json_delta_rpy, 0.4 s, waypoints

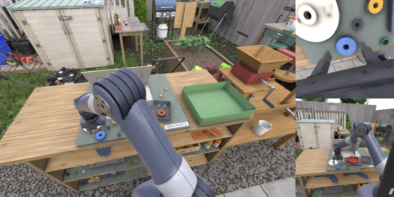R 459 319 61, 0 0 -100, 0 -100 0, 69. Base. Camera 21 137 690, 70 -16 -70, -22 -98 0

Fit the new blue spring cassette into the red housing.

{"arm": {"position": {"x": -4.4, "y": -2.1, "z": -30.6}}, "base": {"forward": 0.0, "left": -0.2, "turn_left": 0.0}}
